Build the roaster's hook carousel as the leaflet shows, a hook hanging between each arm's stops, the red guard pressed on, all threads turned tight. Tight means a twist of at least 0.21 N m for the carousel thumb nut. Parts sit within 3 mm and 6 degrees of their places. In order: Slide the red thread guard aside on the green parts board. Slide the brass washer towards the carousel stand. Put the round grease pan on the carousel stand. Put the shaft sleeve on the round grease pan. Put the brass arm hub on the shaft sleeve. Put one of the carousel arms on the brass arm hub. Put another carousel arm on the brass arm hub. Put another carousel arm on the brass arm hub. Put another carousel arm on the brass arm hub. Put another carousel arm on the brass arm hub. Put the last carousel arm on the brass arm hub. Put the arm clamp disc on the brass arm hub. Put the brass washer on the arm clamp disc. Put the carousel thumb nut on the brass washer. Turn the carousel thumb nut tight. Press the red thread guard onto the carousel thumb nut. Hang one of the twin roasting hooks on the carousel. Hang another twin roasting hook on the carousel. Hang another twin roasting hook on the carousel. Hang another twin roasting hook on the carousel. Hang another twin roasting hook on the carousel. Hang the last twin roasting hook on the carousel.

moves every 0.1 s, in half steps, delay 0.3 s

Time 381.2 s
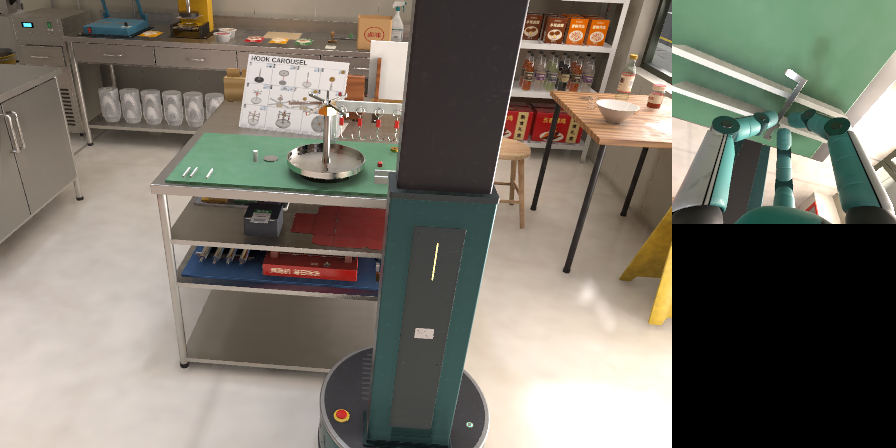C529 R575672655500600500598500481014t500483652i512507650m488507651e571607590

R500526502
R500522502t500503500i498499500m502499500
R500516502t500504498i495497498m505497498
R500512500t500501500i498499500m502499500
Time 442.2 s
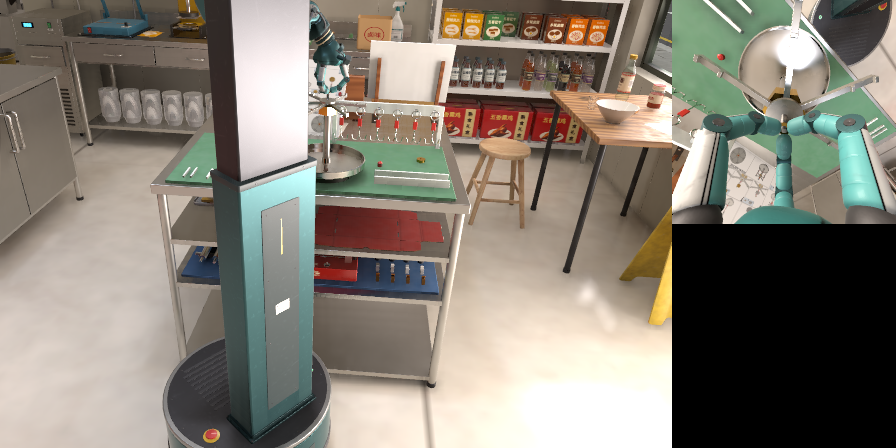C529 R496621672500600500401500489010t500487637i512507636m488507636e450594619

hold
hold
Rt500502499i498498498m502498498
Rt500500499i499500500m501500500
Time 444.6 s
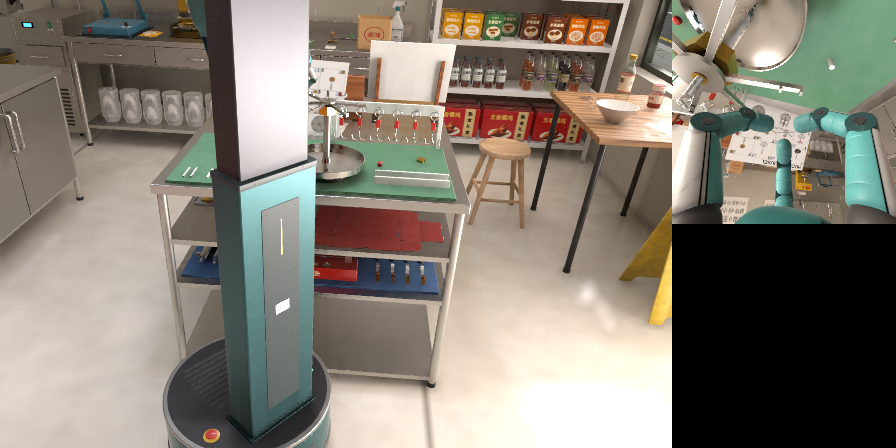C529 R466616676495587550406479527026t500478637i518511637m481511637e437603606

R368502491524524552500t500497500i502501500m498501500
R368500487518524554500m498501500
R367498483513522559500t500498500i502501500m497502500
R369498479505520562500i502501500m498501500
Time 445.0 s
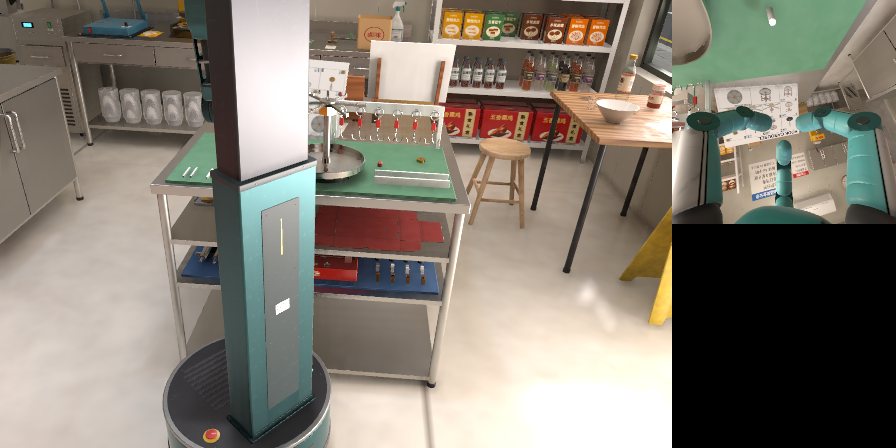C529 R438616676483567572426443535031t500476637i521512637m480512637e429608590

R372496474497520561500t500497500i503502500m498501500
R372494470489520562500i502501500
R371492466481520561500t500497500i502501500m498501500
R373490462472518557500m498501500
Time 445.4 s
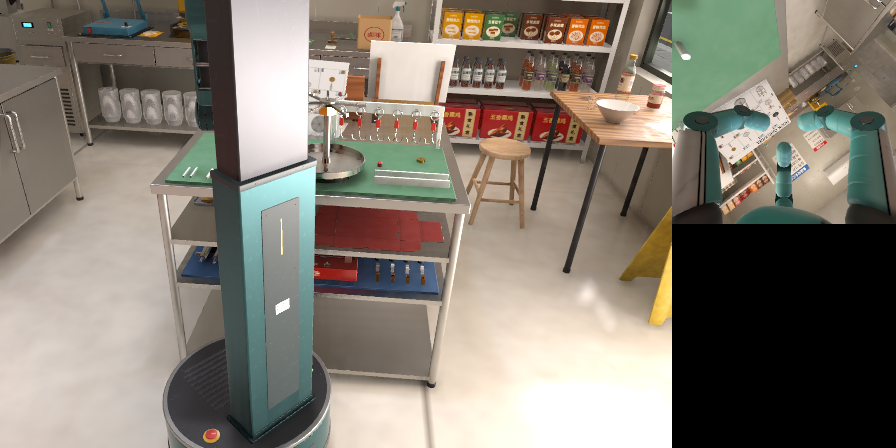C529 R413616673473553580458418539036t500474637i523513637m477513637e426609580

R372490458466518552500
R374488454461518549500
R378486450457518543500
R379484445452518540500
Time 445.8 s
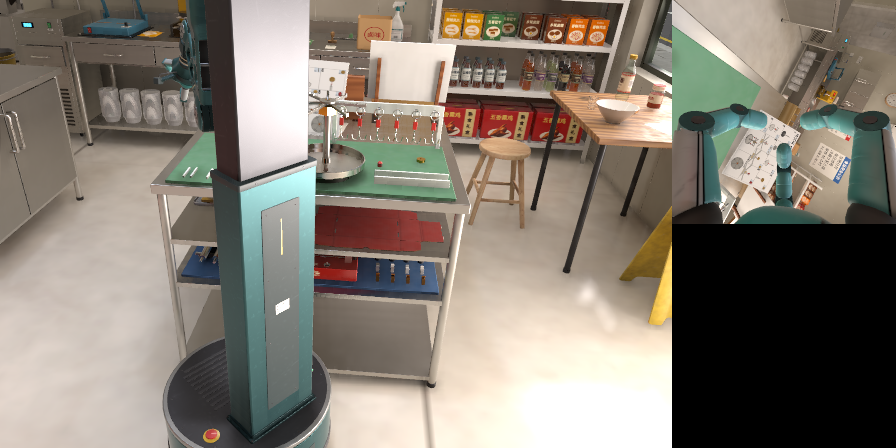C529 R385613665465549580503416553041t500470637i525514637m475514637e426609579

R379484443448520534500
R381482441443522529500
R382480437440524525500
R384478435438526519500
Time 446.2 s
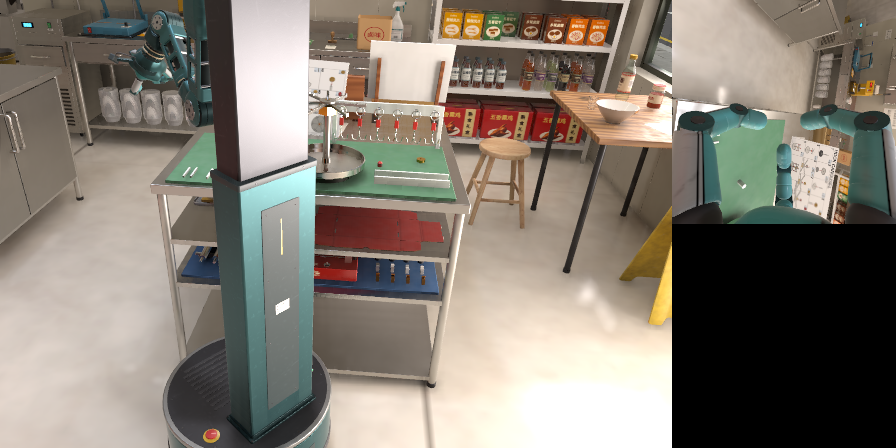C529 R359611654459560569537442573042t500470637i525515637m474515637e419608587

R388476432435528513500
R392476432435530509500
R407478440442526505500
R430482454456520503500
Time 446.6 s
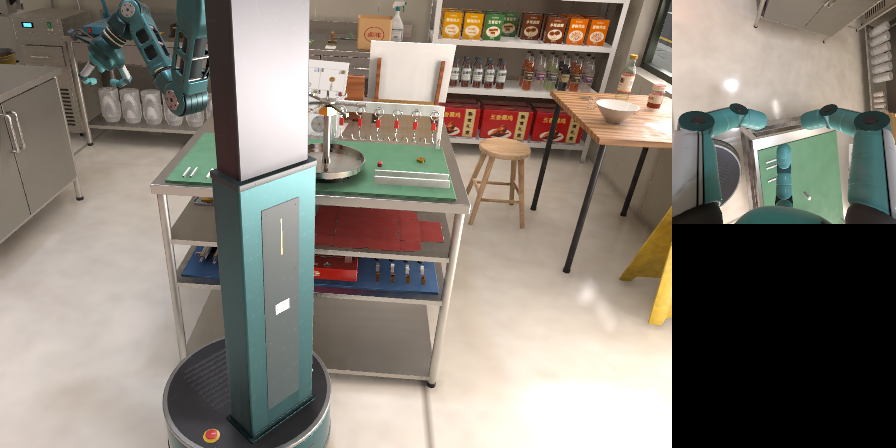C529 R331607638459580543561489578042t500470637i525515637m474515637e405604595

R456486471472514501500
R483492488486506502500
hold
R500500502
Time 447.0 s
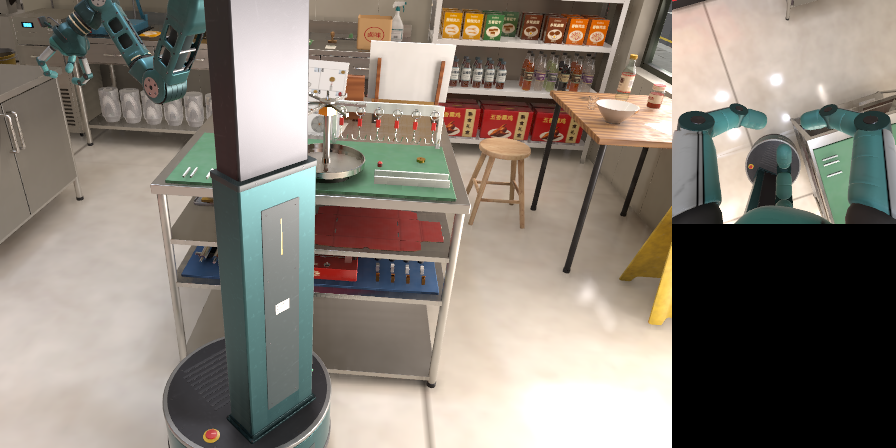C529 R313603625463591518575518564042t500470637i525515637m474515637e391598600

hold
B498500503
B492500513
B483500528
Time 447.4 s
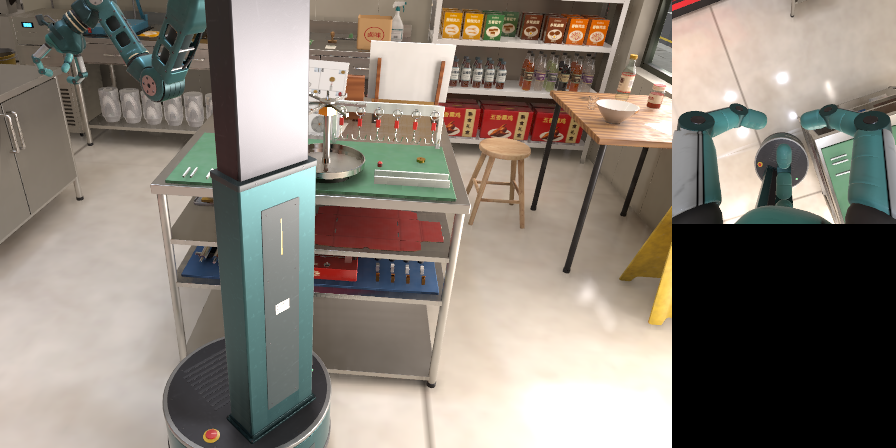C529 R312602625462591515575521562042t500470637i525515637m474515637e389597601

R503498494 B475499542
B468498555
R505496489 B462498564
B457497568
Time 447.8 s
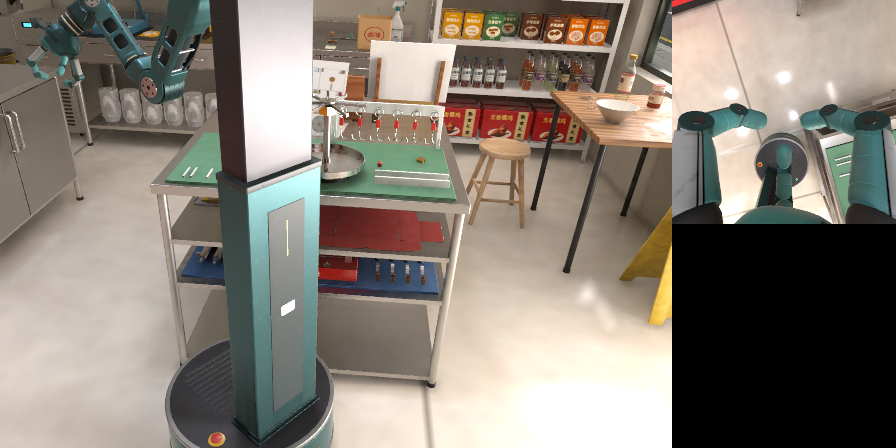C529 R312603615462592513572521566042t500470637i525515637m474515637e390597596

B455497572
B455497573
B457497571
B460497566
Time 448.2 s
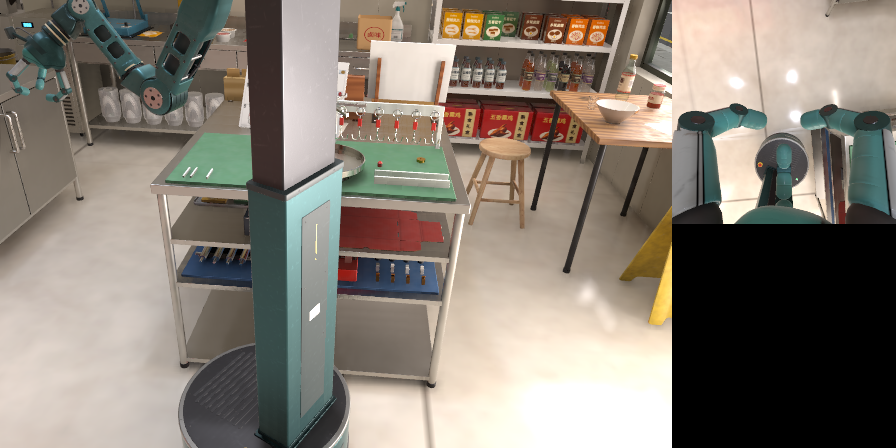C529 R317603582460591506560521577042t500470637i525515637m474515637e397597576

B464498557
B470498546
B478499534
R497502506 B487499520
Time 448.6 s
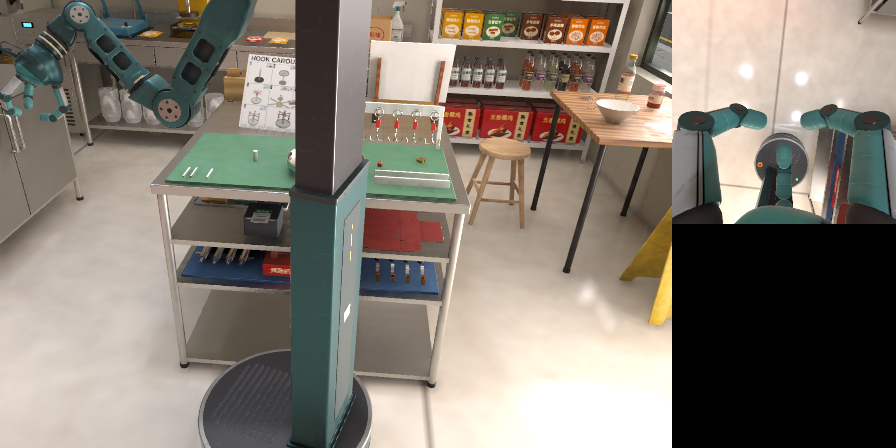C529 R332602539459591497540521589042t500470637i525515637m474515637e410597554

hold
R493502505 B495499500
B487499499
B477499499
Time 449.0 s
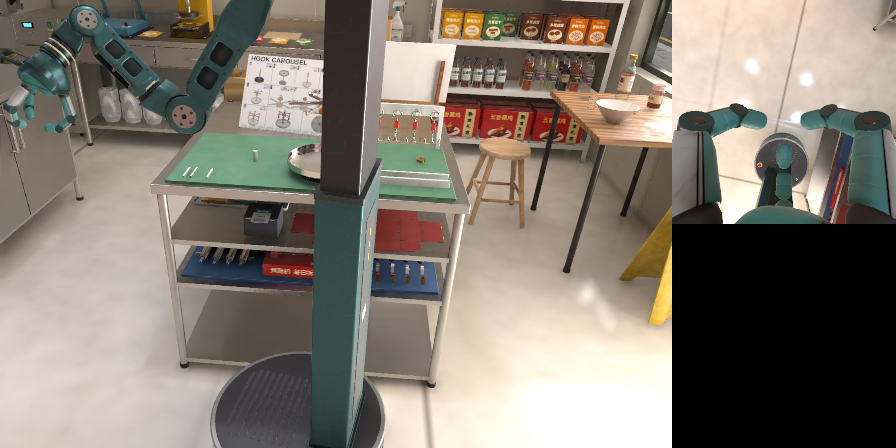C529 R342602524460591493532521593042t500470637i525515637m474515637e419597545

R512494497 B469500498
B462500497
B454500498
B448500498
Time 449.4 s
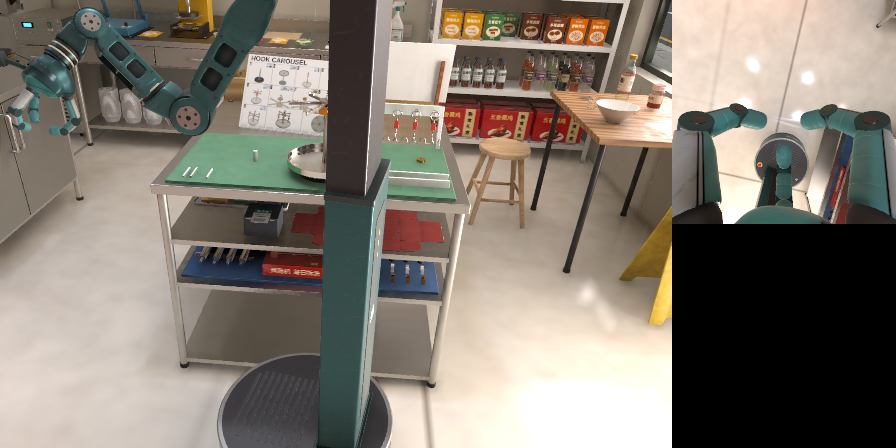C529 R346603523461592493532521593042t500470637i525515637m474515637e424597543

B443500498
B438500499
B434500499
B432500499
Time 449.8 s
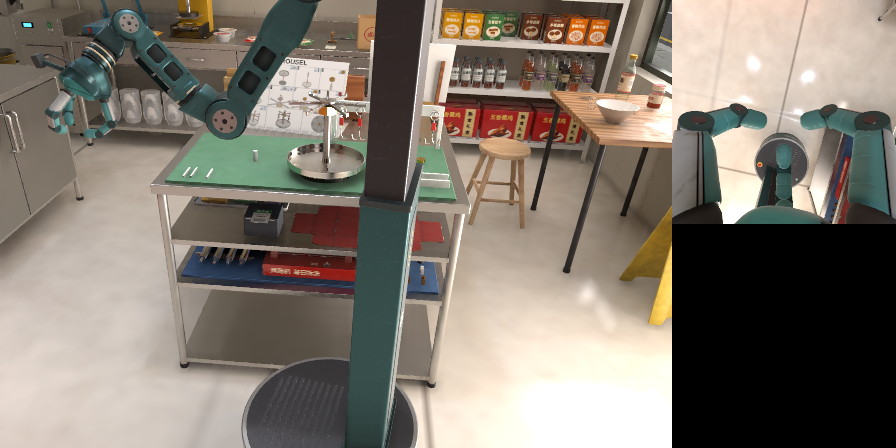C529 R367603519460591493532521592042t500470637i525515637m474515637e443597539

B431500499
B430500499
B430500499
B433500499
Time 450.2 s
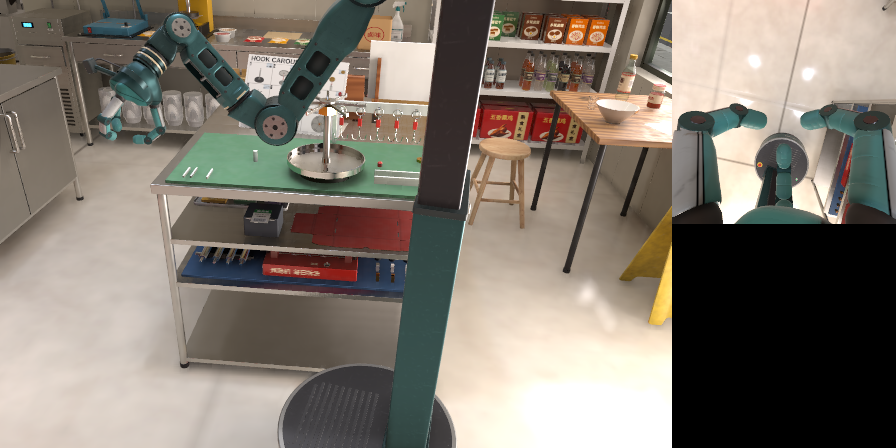C529 R396602512460591493532521592042t500470637i525515637m474515637e470597533

B436500499
B439500500
B444500500
B450500500
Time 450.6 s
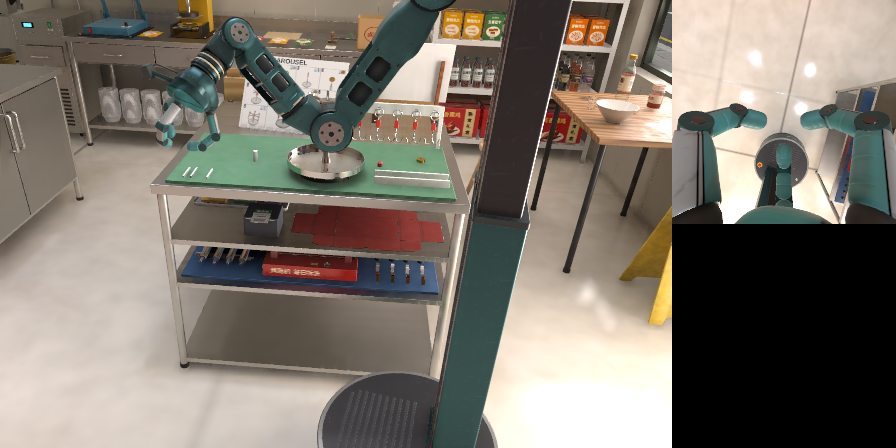C529 R425602505460591493532521592042t500470637i525515637m474515637e500597525

B457500499
B464500499
B472500500
B480500500
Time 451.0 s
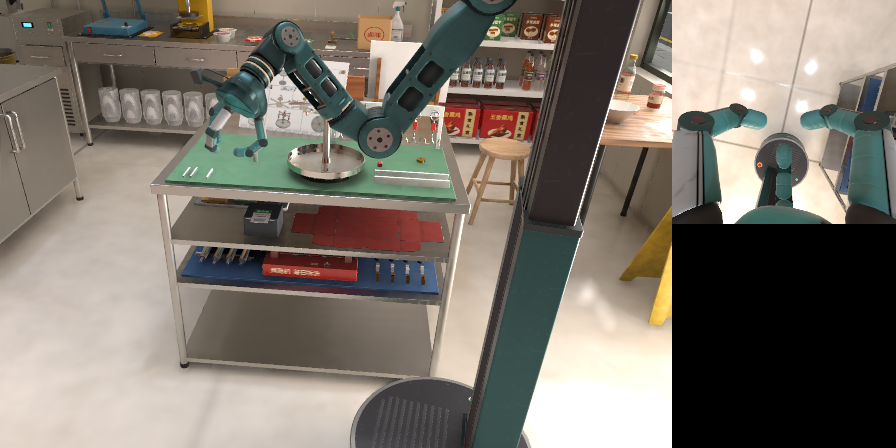C529 R446602500460591493532521592042t500470637i525515637m474515637e524597519

B488500500
B496500500
B502500496
B505500489
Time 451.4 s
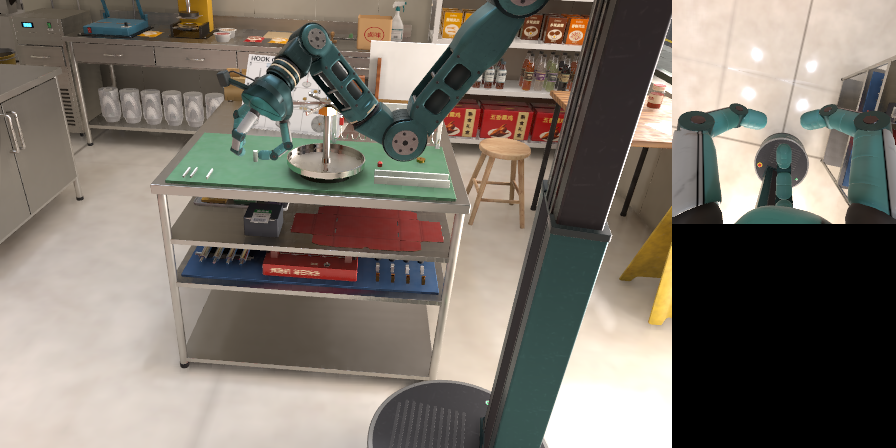C529 R459602497460591494533521592042t500470637i525515637m474515637e536597516

B507500481
B509500473
R502500502 B511499466
R500500504 B513499459
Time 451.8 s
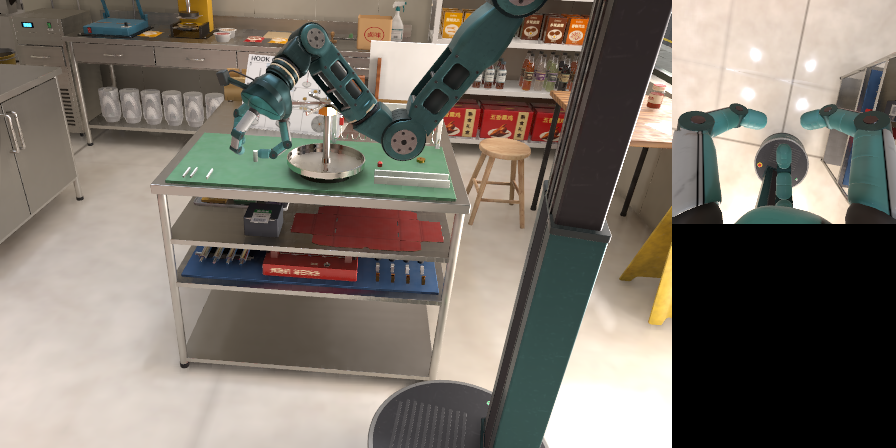C529 R458602500460591494534521592042t500470637i525515637m474515637e537597518

B515499453
B517499447
B519499441
B521499436
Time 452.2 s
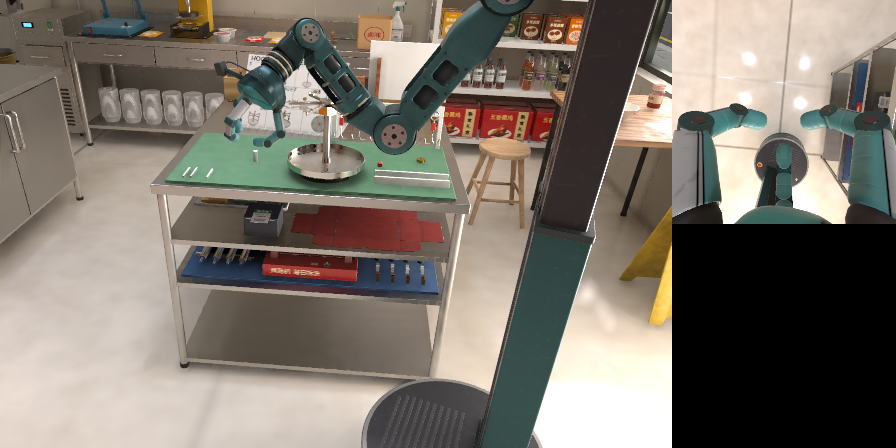C529 R452602519459591499545521587042t500470637i525515637m474515637e533597526

B522498431
B523498427
B524498425
R502500502 B525498422
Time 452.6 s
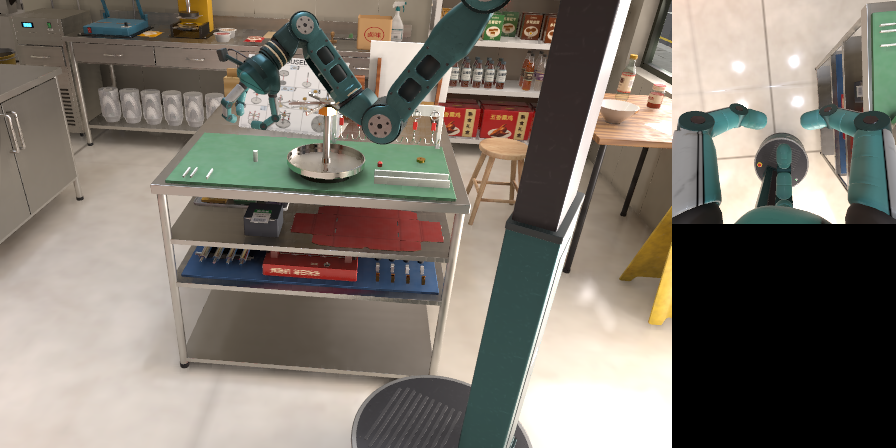C529 R448602549460591507560521577042t500470637i525515637m474515637e529597540

B526498419
R500500502 B526498418
R500500502 B526498418
B526498418
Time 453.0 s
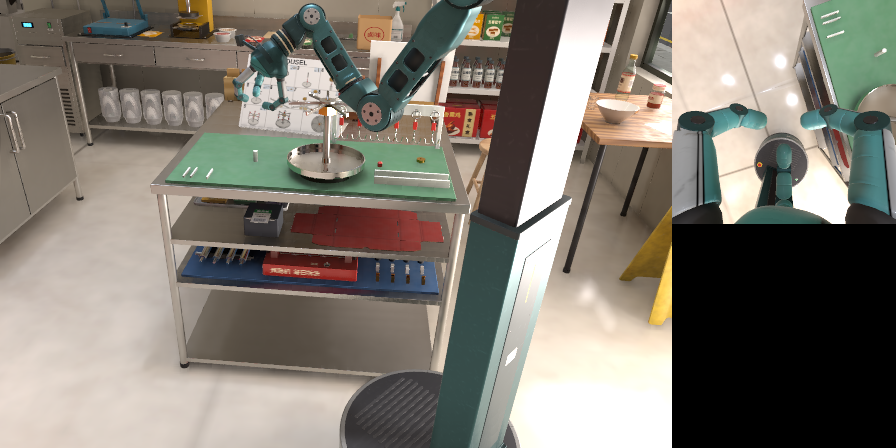C529 R452602588463591516577521560042t500470637i525515637m474515637e528597559

B526498418
B526498419
B525498421
B524498424
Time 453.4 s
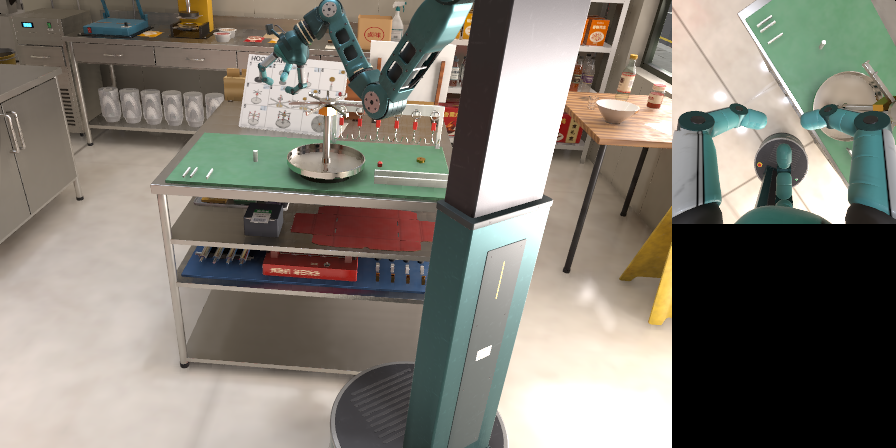C529 R463603623467591524588521542042t500470637i525515637m474515637e532597580

B523498428
B522498432
B520498437
B518498442
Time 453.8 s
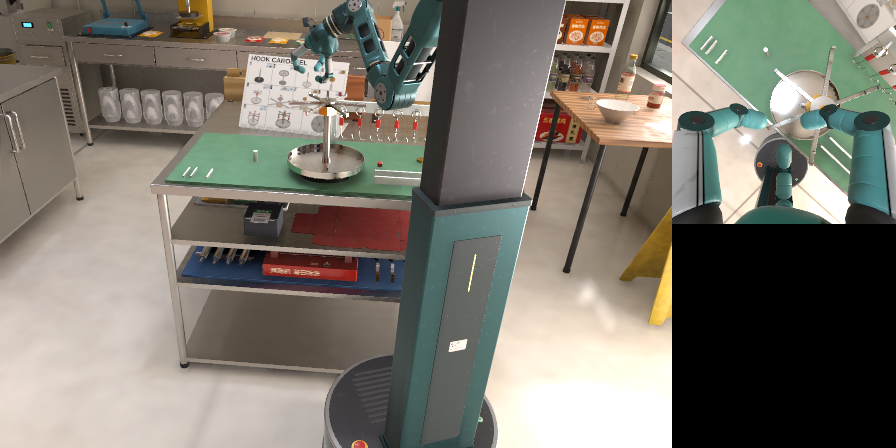C529 R487603660475591532596521517042t500470637i525515637m474515637e540597599

B516498448
B515499454
R498498498 B513499460
B510499466
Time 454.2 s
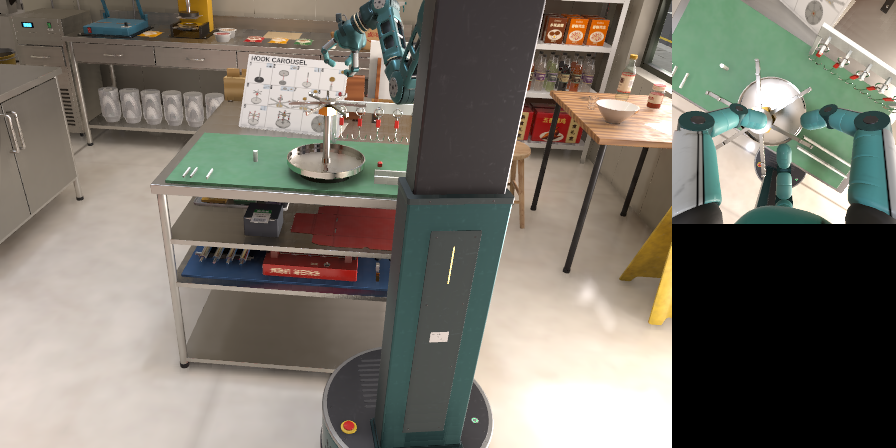C529 R506603680480591535598521500042t500470637i525515637m474515637e550597612

R498500498 B508499473
B506499480
B503499487
R498498498
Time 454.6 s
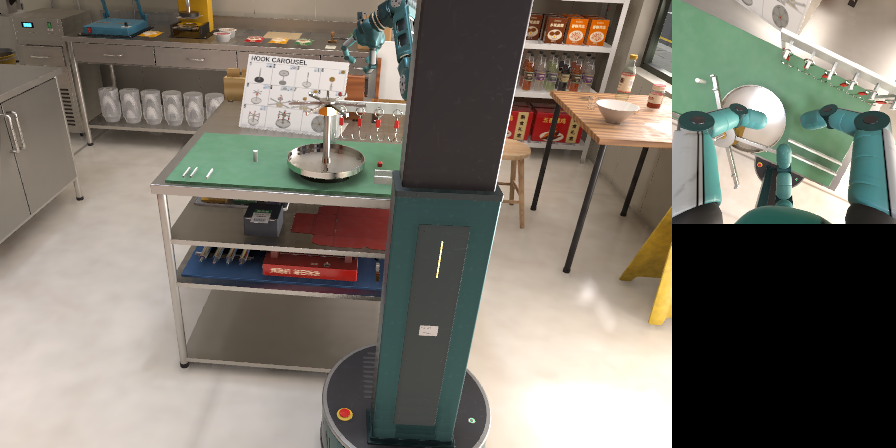C529 R524603693485591538597521487042t500470637i525515637m474515637e558597619

hold
hold
hold
hold
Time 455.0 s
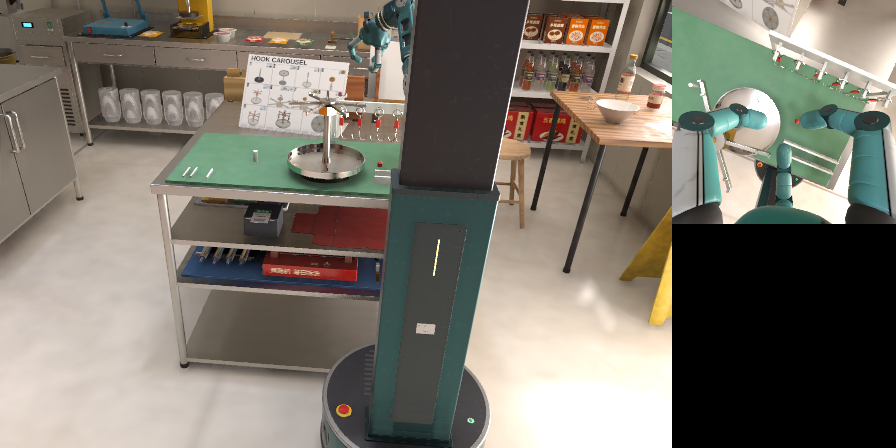C529 R527602695486591538597521485042t500470637i525515637m474515637e560597621

Ri501501500 B500500500
Rt500493507i507504507m493504507
Rt500475515i522513515m478513515
Rt500461515i534520515m465520515
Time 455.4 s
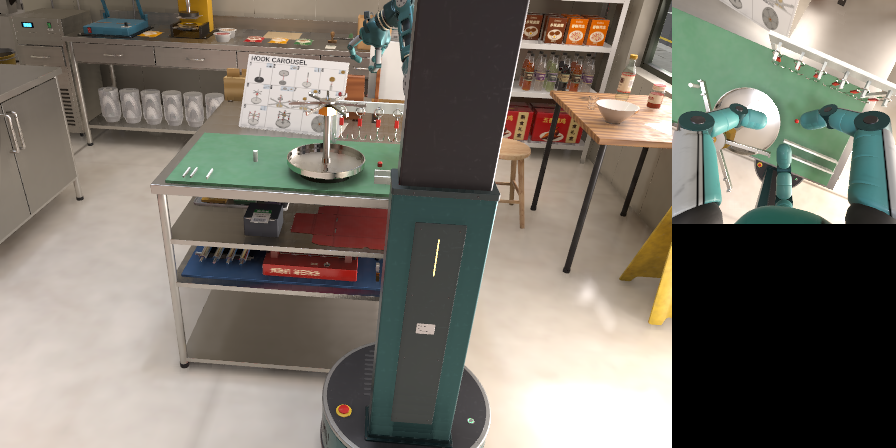C529 R528602695486591538597521484042t500470637i525515637m474515637e560597621

Rt500456507i538522508m462522508
hold
Rt500486498i513508498m487507498
Rt500496499
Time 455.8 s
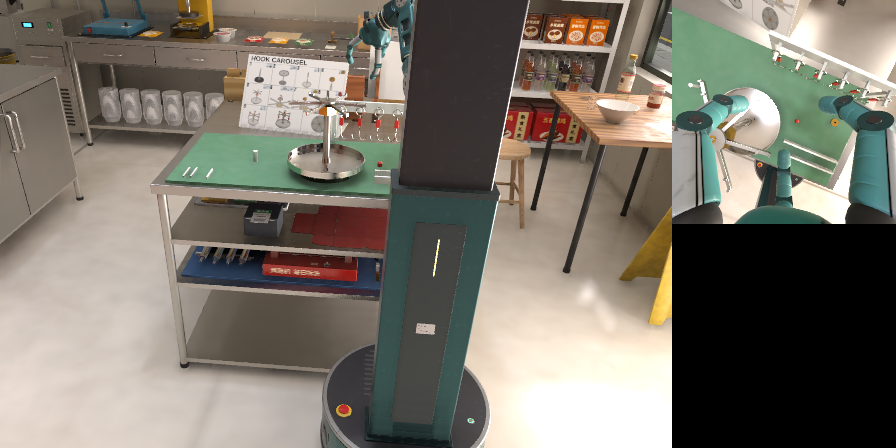C529 R528602695486591538597521484107t500437654i553531653m446531653e560597621

hold
R502502500t500504500i498499500m502499500
R516520502494508501500t500514500i493496500m507496500
R533540504486516500500i489494500m511494500
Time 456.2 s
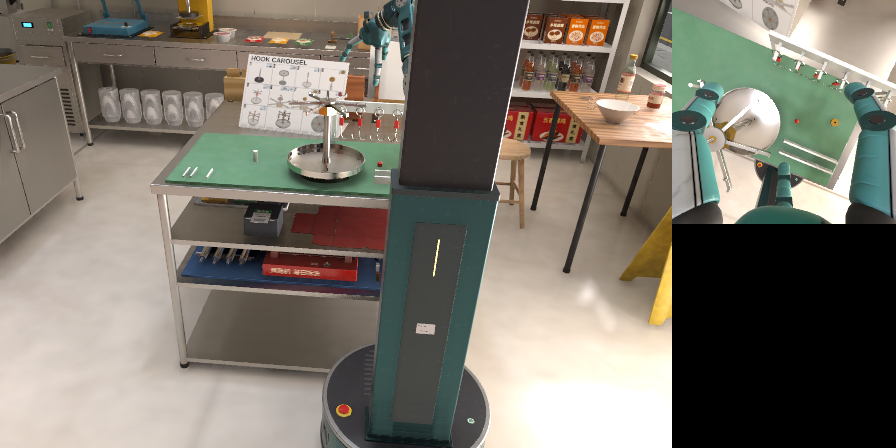C529 R528602695486591538597521484148t500416652i572542653m428542653e560597621

R545554507480522500500t500509500i490494500m510494500
R553562508478526502500t500505500i490494500m510494500
R555566506480528502500t500504500i490494500m510494500
R555566506482528500500t500504500i490494500m510494500
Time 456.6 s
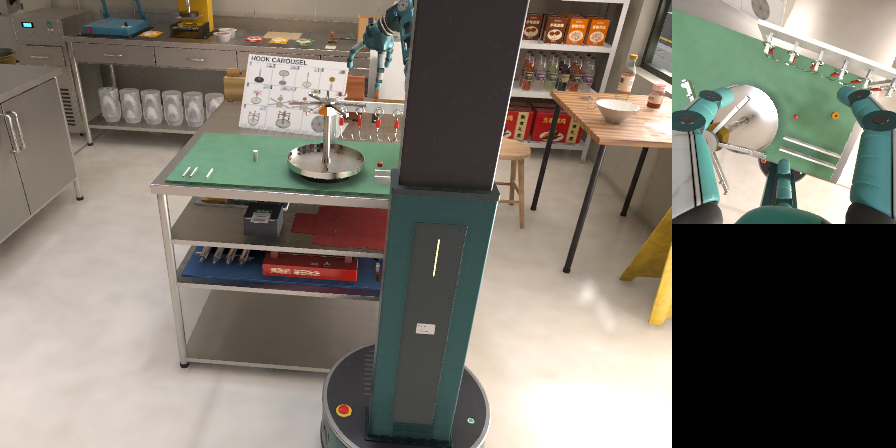C529 R531607695488593534595520478132t500428653i565538653m435538653e561597620

R555564504482528500500t500506500i490494500m510494500
R557562504484528500500t500508500i490494500m510494500
R557562504486528500500t500508500i490494500m510494500
R557564502486528500500t500508500i490494500m510494500
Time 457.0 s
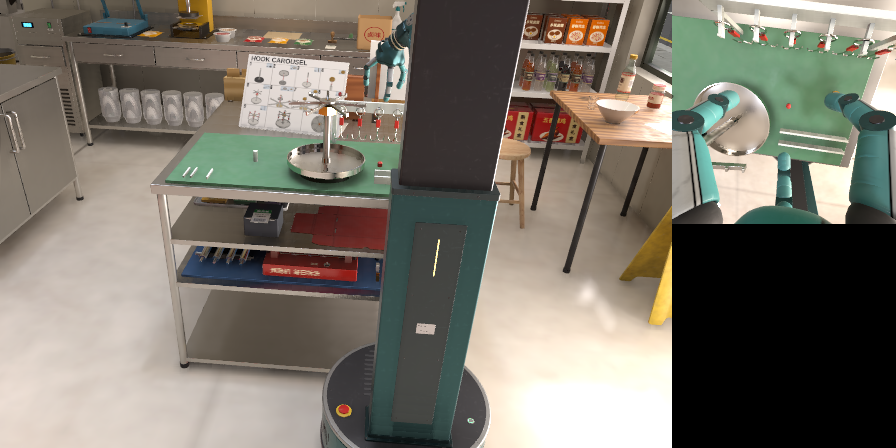C529 R544623696493598520587515454106t500435653i551530653m449530653e565599618

R556564500488528499500t500508500i490494500m510494500
R556562500490528499500t500509500i490494500m510494500
R556560500490528499500t500510500i489494500m511494500
R556560500492528499500t500512500i495497500m505497500
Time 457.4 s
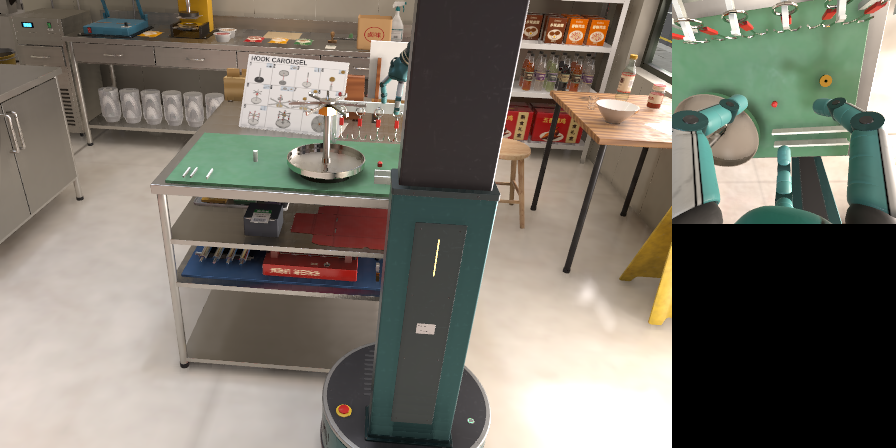C529 R557637697496600509575509435080t500445653i539523653m461523653e569599617

R554560498494528499500t500512500i495497500m505497500
R554560496496528496500t500512500i497498500m503498500
R554558496498528496500t500502499i496498499m504498499
R552558496498526496500t500504498i492495497m508495497
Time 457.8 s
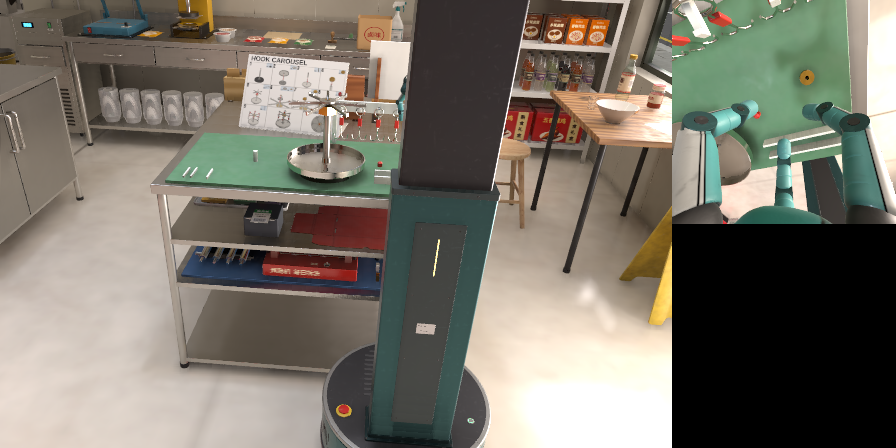C529 R568649696497600503562504421057t500456653i529517653m471517653e572600616

R552564494498528496500t500504500i499500500m501500500
R550572494500530498500t500504500i498499500m502499500
R534568494502524498500t500505499i496498499m504498499
R514554496502512500500t500501501i502501501m498501501
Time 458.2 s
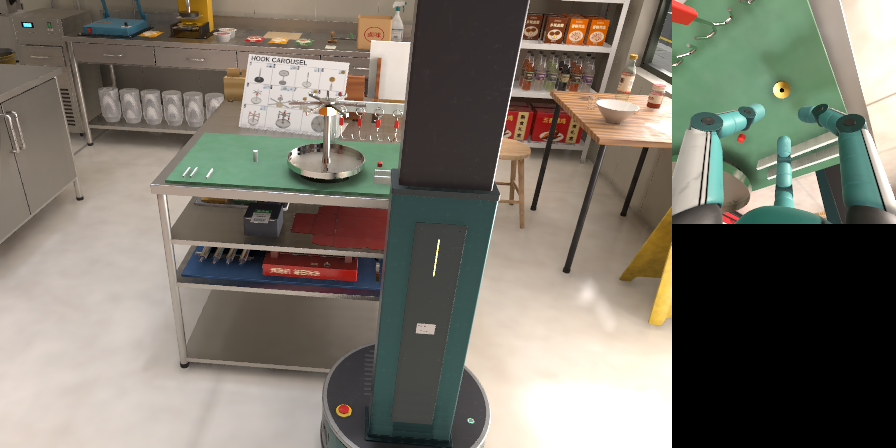C529 R581664695499600499542500409041t500466651i523513651m477513651e575600615

R504530500502504500500t500500501
R500510500
Rm498501500
hold
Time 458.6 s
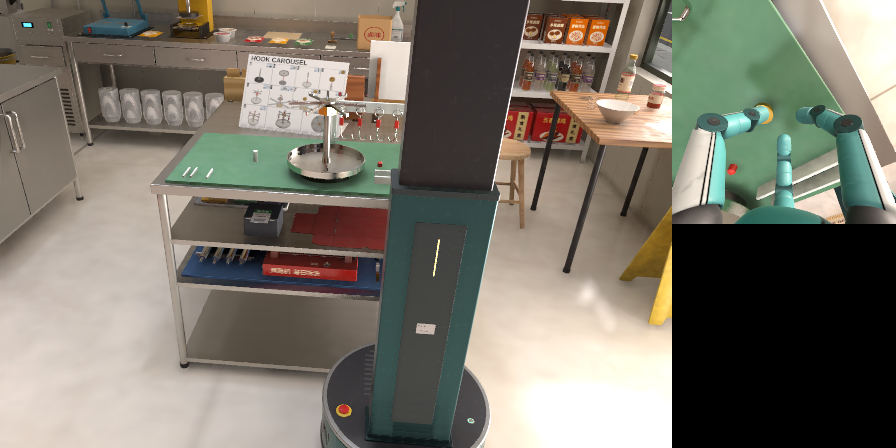C529 R587677694499600499528500404038t500471652i523513652m477513652e577599616

hold
hold
R480488518
R461480533
R469494528
